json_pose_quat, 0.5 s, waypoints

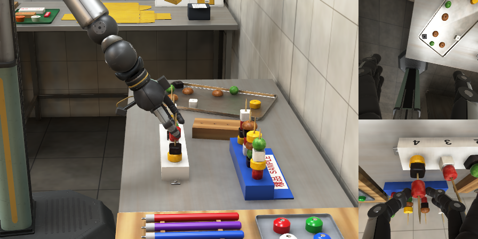R 372 -778 130, 55 -4 -83, 7 100 -1, 23, tips 0 -21 145, 23 106 126, 0 20 147, -23 33 146. L 483 -55 404, 0 0 -100, 0 -100 0, 126, tips 0 76 145, 23 -74 147, 0 -74 147, -23 -74 147. Base. Camera 111 -2166 717, 18 91 -37, 98 -19 0
{"right": {"position": [0.372, -0.778, 0.130], "rotation": [0.289, 0.032, 0.957, -0.014], "gripper": 0.023, "thumb": [0.000, -0.021, 0.145], "index": [0.023, 0.106, 0.126], "middle": [0.000, 0.020, 0.147], "ring": [-0.023, 0.033, 0.146]}, "left": {"position": [0.483, -0.055, 0.404], "rotation": [0.001, -1.000, 0.000, 0.001], "gripper": 0.126, "thumb": [0.000, 0.076, 0.145], "index": [0.023, -0.074, 0.147], "middle": [0.000, -0.074, 0.147], "ring": [-0.023, -0.074, 0.147]}, "base": [0.000, 0.000, 0.000]}

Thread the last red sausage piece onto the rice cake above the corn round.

{"right": {"position": [0.372, -0.778, 0.109], "rotation": [0.289, 0.032, 0.957, -0.015], "gripper": 0.008, "thumb": [0.000, -0.019, 0.145], "middle": [0.000, 0.018, 0.146], "ring": [-0.023, 0.033, 0.147]}}
